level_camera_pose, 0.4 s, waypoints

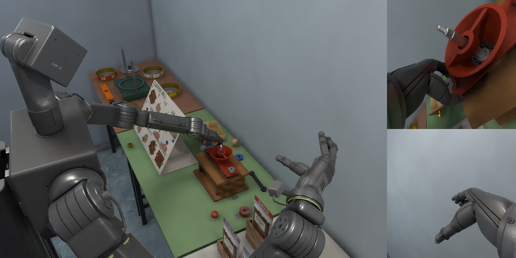R 205 438 543, -17 6 98, 90 -41 18, 81, tips 13 -10 103, 18 89 104, 3 90 105, -11 90 102, -24 88 86. L 39 934 1179, -13 95 27, -91 0 -42, 54, tips 13 -8 105, 20 -75 105, 5 -75 105, -8 -33 50, -18 -33 44. Base. Camera 1058, -3 57 82, 100 5 0
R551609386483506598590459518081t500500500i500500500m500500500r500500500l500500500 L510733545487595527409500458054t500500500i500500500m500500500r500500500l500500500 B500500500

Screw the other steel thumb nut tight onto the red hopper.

L509734546487595527409500458039t502463490i498518498m499519496r500498498l500498498
